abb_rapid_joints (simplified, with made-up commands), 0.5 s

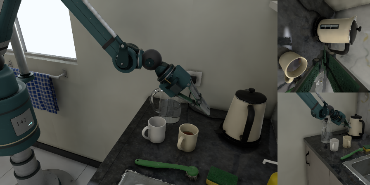R joints -9 37 139 -3 40 93, 1068 152 173, 76 9 -64, 64 8 77, 0. Torso joints 217. Camera 1072 -600 640, -33 81 -48, 93 37 -1
MoveAbsJ [-8.8,36.9,138.7,-2.6,39.9,93.2], v10, fine, tool0;
g_MoveTo 0.0;
Set_torso [216.9];

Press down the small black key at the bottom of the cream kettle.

MoveAbsJ [-10.0,42.7,136.4,-3.5,43.7,94.5], v150, fine, tool0;
g_MoveTo 0.3;
